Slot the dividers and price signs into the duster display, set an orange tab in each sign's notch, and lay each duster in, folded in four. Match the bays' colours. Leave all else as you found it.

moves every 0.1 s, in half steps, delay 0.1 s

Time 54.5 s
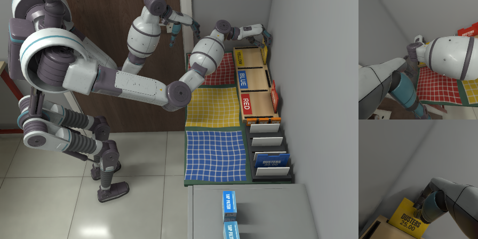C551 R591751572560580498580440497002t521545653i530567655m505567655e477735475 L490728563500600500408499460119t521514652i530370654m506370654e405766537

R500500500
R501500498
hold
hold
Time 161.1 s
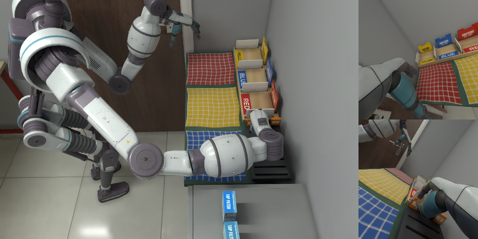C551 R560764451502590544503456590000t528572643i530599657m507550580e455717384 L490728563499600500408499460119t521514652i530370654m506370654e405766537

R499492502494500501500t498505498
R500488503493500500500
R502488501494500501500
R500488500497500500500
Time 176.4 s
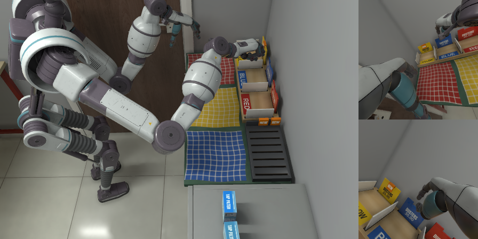C551 R570739527543589514585455528000t524567646i529603655m507550580e471726412 L490729563500600500408499460119t521514652i530370654m506370654e405766537

R488496410500468503500
R486498409500468503500
R489498409500470503500
R493500414500470503500
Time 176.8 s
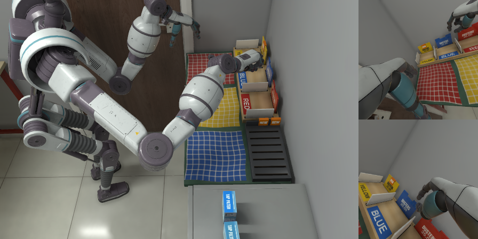C551 R567738508538590522577456547000t524567646i529603655m507550580e461713389 L490729563500600500408499460119t521514652i530370654m506370654e405766537

R495500421500468503500
R501504432502470501500
R509506443502474501500
R513510448502476501500e489492487
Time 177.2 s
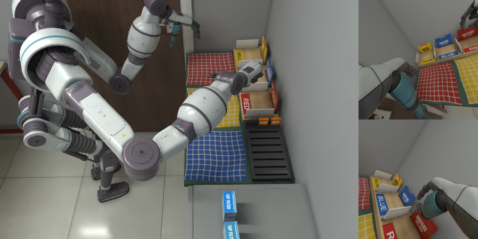C551 R565739492532590530565456563000t524566646i529603655m507550580e454699376 L490728563500600500408499460119t521514652i530370654m506370654e405766537

R514510449502474501500e492508494
R514512446499472502500e494518501
R513510443500470500500e498522506
R511512444502470501500
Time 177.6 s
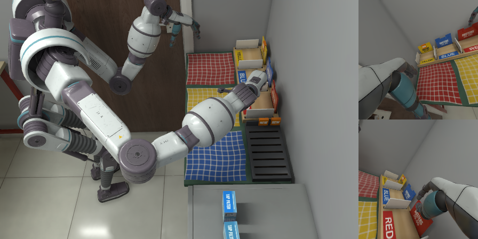C551 R567741481525590535551457574000t524566646i529603655m507550580e452699374 L490729563499600500408499460119t521514652i530370654m506370654e405766537

R512512445500470503500
R513512443499470502500
R512512445499470502500
R512514445499470502500
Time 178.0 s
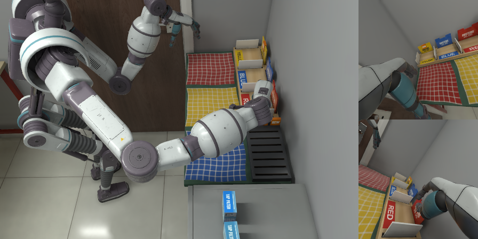C551 R569743469517590541534456583000t524566646i529603655m507550580e454705377 L490729563500600500408499460119t521514652i530370654m506370654e405766537

R512514445499470502500
R512514445499470502500
R512516445497472500500
R510526455496476502500
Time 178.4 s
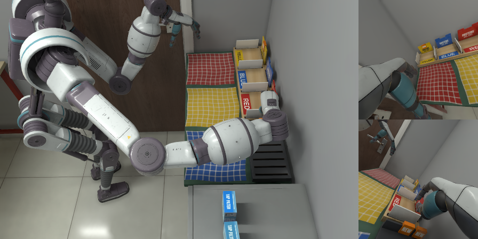C551 R571746458508589544514455588000t524566646i529603655m507550580e460709385 L490729563500600500408500460119t521514652i530370654m506370654e405766537

R507540473498484503500e531504539
R506546487498492503500e521506529
R506542495
R503530500497500500500
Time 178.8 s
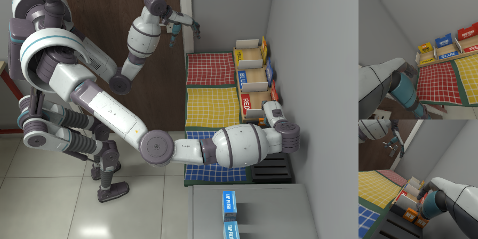C551 R573753451502589545503455589000t524566646i529603655m507550580e466710393 L490729563499600500408499460119t521514652i530370654m506370654e405766537

hold
hold
hold
hold
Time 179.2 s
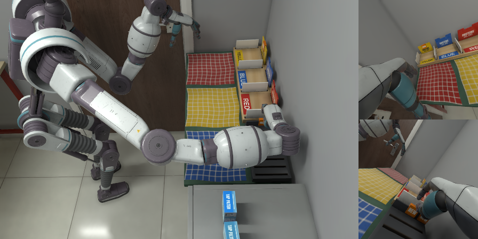C551 R573757451502590544503456590000t524566646i529603655m507550580e466712394 L490729563499600500408499460119t521514652i530370654m506370654e405766537

R501504498
R503508500
R502510501
R500510500
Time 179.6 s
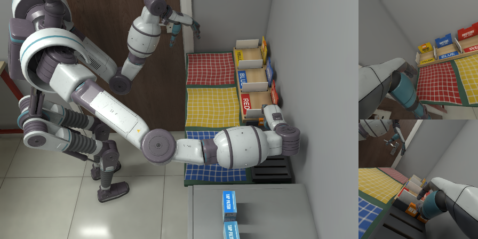C551 R573757451502590544503456590000t524566646i529603655m507550580e466712394 L490729563499600500408499460119t521514652i530370654m506370654e405766537

R500510500
R500510500
R500510500
R500512500
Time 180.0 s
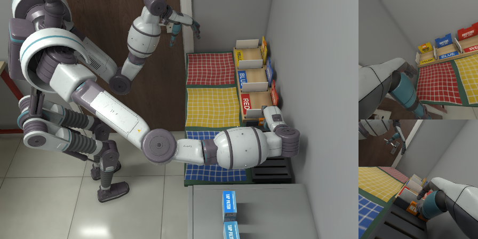C551 R573759451502590544503456590000t524566646i529603655m507550580e467713395 L490729563499600500408499460119t521514652i530370654m506370654e405766537

R502512501
R502510501
R500510500
R500510500
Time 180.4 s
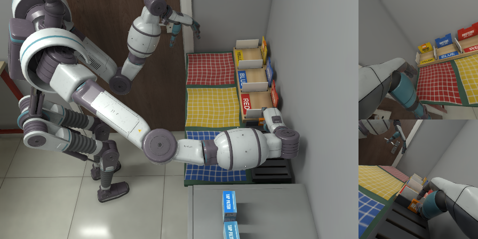C551 R573762451502590544503456590000t524566646i529603655m507550580e467714396 L490729563499600500408499460119t521514652i530370654m506370654e405766537

R500510500
R500510500
R500510500
hold
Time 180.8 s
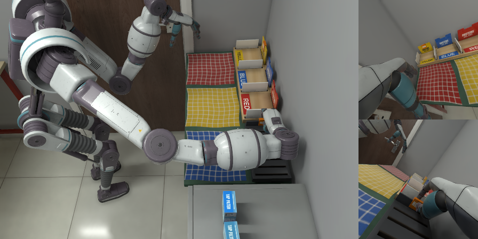C551 R573764451502590544503456590000t524566646i529603655m507550580e467715397 L490729563499600500408499460119t521514652i530370654m506370654e405766537

hold
hold
Rt502510494i501493500
Ri501496501
Ri501497501
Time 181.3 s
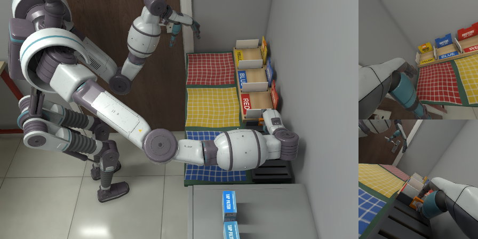C551 R573765451502590544503456590000t525570644i530600655m507550580e467715397 L490729563499600500408499460119t521514652i530370654m506370654e405766537

Rt502509494i501497501
Rt502510493
Rt502510493i501495500
Rt502508495
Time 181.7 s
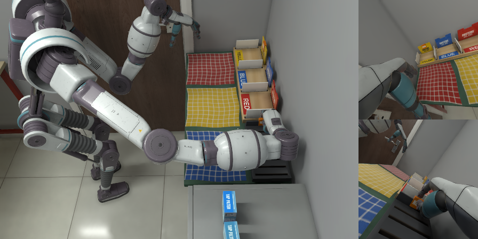C551 R573765451502590544503456590000t527575640i531599656m507551580e467715397 L490729563499600500408499460119t521514652i530370654m506370654e405766537

Rt501505499i500496500
hold
hold
hold
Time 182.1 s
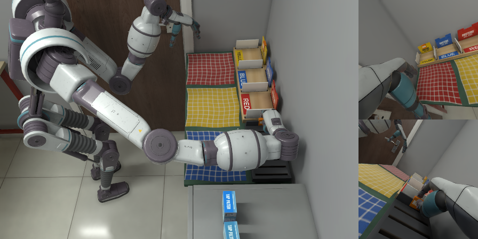C551 R573765451502590544503456590000t527575641i532600657m507551580e467715397 L490728563499600500408499460119t521514652i530370654m506370654e405766537

hold
R500500503
R500494503
R499490504
R499488504
R499486502
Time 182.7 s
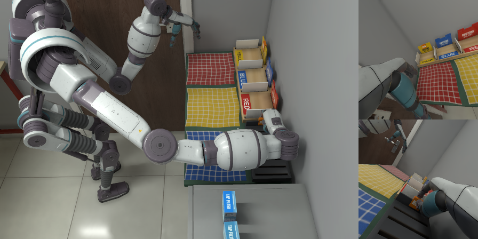C551 R573764451502590544503456590000t527574642i532599657m507551580e467715396 L490729563499600500408499460119t521514652i530370654m506370654e405766537

R499486502
R500488503
R500488503
R500488503
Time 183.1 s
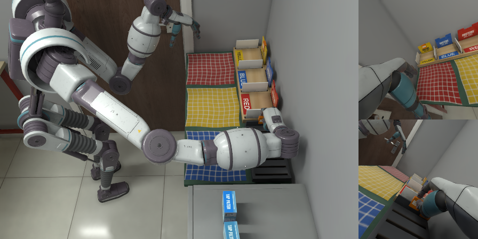C551 R573761451502590544503456590000t528575642i532600657m507551580e467714396 L490728563499600500408499460119t521514652i530370654m506370654e405766537

R500488500500498500500
R500488500
R500488500
R500488500e500490493
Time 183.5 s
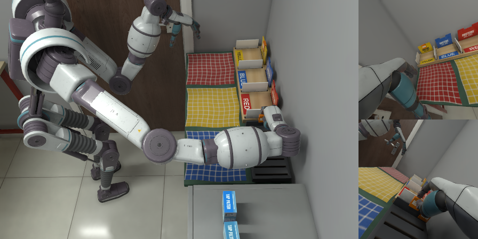C551 R573758451501590544503456590000t528575642i532600657m507551580e467713396 L490729563499600500408499460119t521514652i530370654m506370654e405766537

R500488500
R500490500t500501499
R500488500t500500498
R500490500
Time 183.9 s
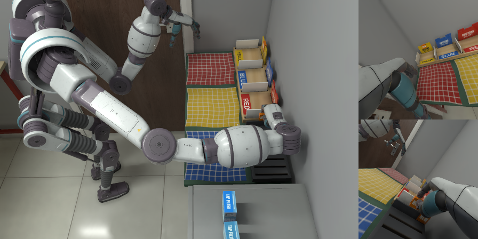C551 R573756451501590544503456590000t527574642i532600657m507551580e467711394 L490729563499600500408499460119t521514652i530370654m506370654e405766537

Rt500502497
Rt501504497
Rt501505498
hold
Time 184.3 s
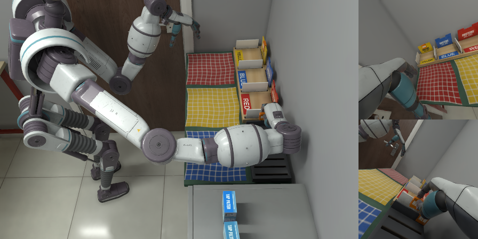C551 R573755451501590544503456590000t527573641i532599657m507550580e467711394 L490729563499600500408499460119t521514652i530370654m506370654e405766537

R498494499500502500500
R496482499500504500500
R493468500500506500500
R488456504500508500500
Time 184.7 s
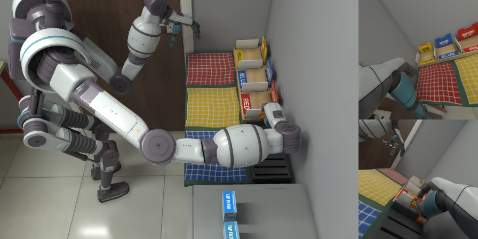C551 R573753451502590543504457590000t528574641i532599657m507550580e466710393 L491729563499600500408499460119t521514652i530370654m506370654e405766537

R487454508500514500500
R488460521503520500500
R488472531503522500500
R491482537501524498500e466480458
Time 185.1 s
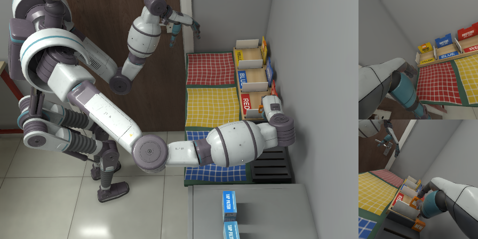C551 R571744453506590543513457589000t528574641i532599657m507550580e460707384 L490729563499600500408499460119t521514652i530370654m506370654e405766537

R492488543501526498500
R492490546503526500500
R490492545503526500500
R492492543501528498500
